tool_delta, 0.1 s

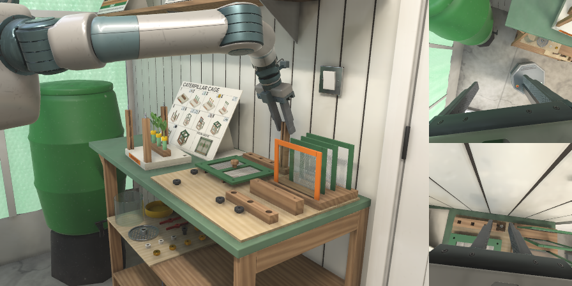R 240 290 1246, 35 91 23, 56 0 -83, 45. L -771 117 1492, 0 100 0, 86 0 -52, 128. Base. Camera 456, 0 26 96, 100 0 0

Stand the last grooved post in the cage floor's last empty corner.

R500500500501500500460 L500500500500500500500
